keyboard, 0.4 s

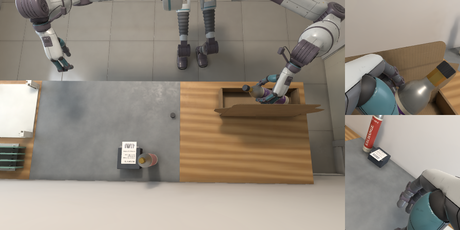R -513 939 447, 0 100 0, 10 0 -100, 42, tips 21 27 153, 34 90 155, 9 89 154. L 406 1036 312, -47 88 -1, 2 3 100, 53, tips 24 -20 154, 33 -94 155, 8 -94 153. Base. Camera 1234, -2 98 19, 100 2 0

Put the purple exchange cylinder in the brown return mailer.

R> x1 L> a17 f51 k3 l6 x15
